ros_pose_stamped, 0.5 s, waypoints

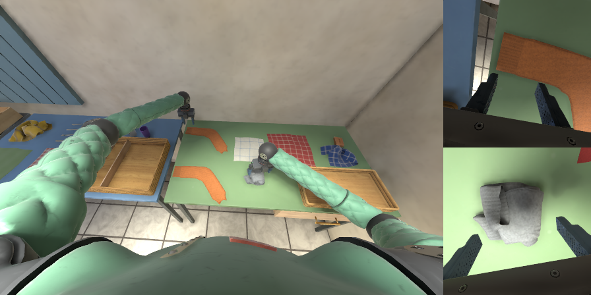R 560 -224 879, -1 0 -100, 13 -99 0, 110. L 957 244 904, 0 0 -100, -5 -100 0, 56. Base. Head 0 52. Camera 141 -1 1667, 61 0 -79, 0 -100 0
right_pose: {position: {x: 0.5602, y: -0.2236, z: 0.8793}, orientation: {x: -0.998, y: -0.063, z: 0.005, w: 0.001}}
right_gripper: {position: 0.1097}
left_pose: {position: {x: 0.9571, y: 0.2437, z: 0.9044}, orientation: {x: 1.000, y: -0.024, z: -0.001, w: 0.000}}
left_gripper: {position: 0.0556}
base: {forward: 0.0000, left: 0.0000, turn_left: 0.000}
head: {pan: 0.000, tilt: 0.907}

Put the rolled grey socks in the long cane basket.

right_pose: {position: {x: 0.5605, y: -0.2171, z: 0.8670}, orientation: {x: -0.998, y: -0.063, z: 0.004, w: 0.002}}
left_pose: {position: {x: 0.9691, y: 0.2482, z: 0.9017}, orientation: {x: 1.000, y: -0.024, z: 0.001, w: -0.002}}
base: {forward: 0.0000, left: 0.0001, turn_left: 0.000}
